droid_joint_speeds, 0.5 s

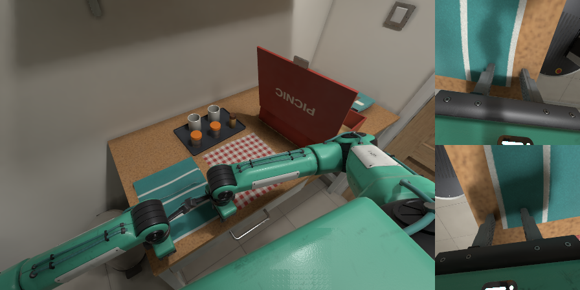R joints 48 45 -84 124 50 -86 -17, 387 -156 13, 3 1 -100, 99 11 4, 43. L joints 43 25 -82 119 45 -98 4, 360 35 13, 2 1 -100, -99 -11 -2, 42. Torso joints 693. Base. Head -24 48. Camera 125 -32 682, 61 -27 -75, -41 -91 0

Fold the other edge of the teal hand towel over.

[0.02, -0.02, 0.01, -0.03, 0.01, 0.00, -0.02, 0.67, 0.01, 0.00, 0.01, -0.03, 0.00, 0.02, -0.02, 0.67, 0.000, -0.001, 0.000, 0.000, 0.00, 0.00]
